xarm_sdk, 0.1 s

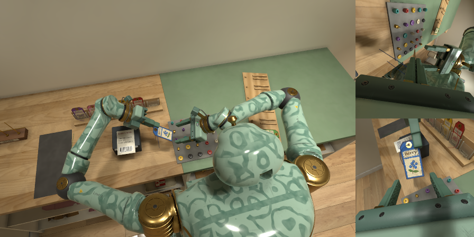R 416 93 148, 24 76 -61, 96 -30 1, 68. L 467 177 164, -25 -78 -58, -18 -55 82, 1. Base. Camera 28 222 964, 48 -15 -86, -26 -97 2
right.set_servo_cartesian([416.3, 92.5, 148.3, 179.4, -52.5, 73.3])
right.set_gripper_position(523)
left.set_servo_cartesian([466.7, 177.2, 163.9, 125.2, -0.1, -18.2])
left.set_gripper_position(7)
base.move(0.0, 0.0, 0.0)

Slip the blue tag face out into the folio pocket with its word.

right.set_servo_cartesian([413.9, 66.8, 144.4, 169.9, -48.1, 88.7])
left.set_servo_cartesian([476.6, 173.7, 166.9, 128.7, -2.1, -22.8])
left.set_gripper_position(0)
